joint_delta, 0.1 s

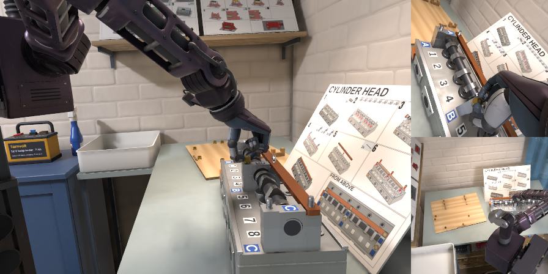R joints 58 124 -95 113 82 -17 17, 237 -535 131, 0 0 -100, 94 -34 0, 5, tips 15 27 90, 15 50 92, 5 38 58, -8 35 52, -18 33 48. Torso joints 694. Base. Camera -203 -811 294, 74 64 -21, 65 -76 -5

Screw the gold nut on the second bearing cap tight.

R500500500500499500501504t501498499i501504499m500500499l500500500
